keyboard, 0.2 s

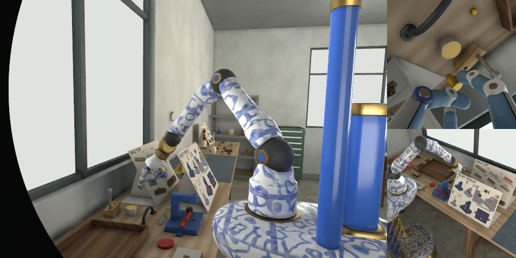R -217 348 1071, -52 85 8, -85 -51 -12, 20, tips 0 17 123, 17 7 149, -16 7 149. Base. Camera 485, 0 9 100, 100 -2 0

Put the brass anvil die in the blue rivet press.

> d49 r9 s12 i4 e2 l3 x15
